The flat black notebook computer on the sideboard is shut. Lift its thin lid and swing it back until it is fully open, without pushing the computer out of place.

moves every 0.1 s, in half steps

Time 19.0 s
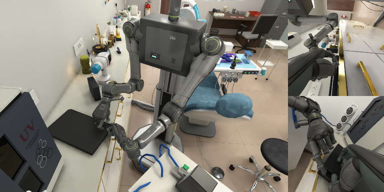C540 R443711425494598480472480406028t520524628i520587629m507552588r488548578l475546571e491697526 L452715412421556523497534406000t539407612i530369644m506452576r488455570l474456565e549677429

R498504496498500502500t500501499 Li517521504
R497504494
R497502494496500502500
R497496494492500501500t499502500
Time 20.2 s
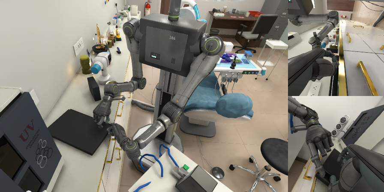C540 R442708424489592464474462411032t521519632i520587629m507552588r488548578l475546571e495698534 L452715412421556523497534406000t539407612i530369644m506452576r488455570l474456565e549677429

Rt497509493
Rt497510492
hold
Rt497511491
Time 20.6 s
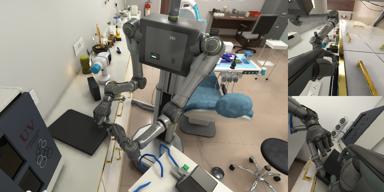C540 R442709424489592462474460412031t520520631i520587629m507552588r488548578l475546571e496697535 L452715412421556523497534406000t539407612i530370644m506452576r488455570l474456565e549677429

R497478494498500500500t497511490
R497472494496500502500 Li518519504
R497466492494500501500t498510489
R497462492492500501500t498510490 L506522503
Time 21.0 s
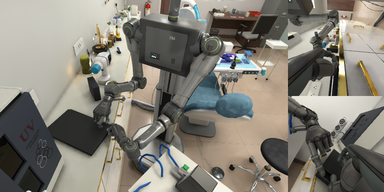C540 R442708424488591460474458413030t521522630i520587629m507552588r488548578l475546571e496697535 L452714412421556523497534406000t539407612i530371645m506452576r488455570l474456565e549677429

R499460490492500501500 Li518517504
R497458490492500501500t499510490 Li518516503
R499460490t500510490
L506524505i518516503
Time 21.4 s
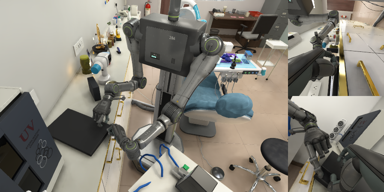C540 R442706424487589457475455414029t522523629i520587629m507552588r488548578l475546571e496697536 L452714411421556523497534406000t539407612i530373646m506452576r488455570l474456565e549677429

Rt501510490 L506522505i519514502
R501474492498500500500
R501474492
Rt501509490 Li519512502
Rt501509491 Li519511501
R503466492494500499500t501508491
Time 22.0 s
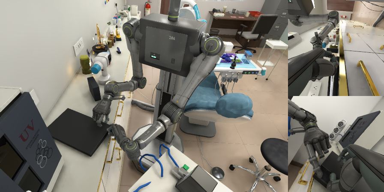C540 R441705424486589456476454414028t524524629i520587629m507552588r488548578l475546571e496697536 L452714411421556523497534406000t539407612i530374646m506452576r488455570l474456565e549677429

R503458492488500501500 L503522506i520510501
R503452494484500503500 Li520508501
R503448494484500503500 L505520507i521507500
R503448494484500503500 Li521507500
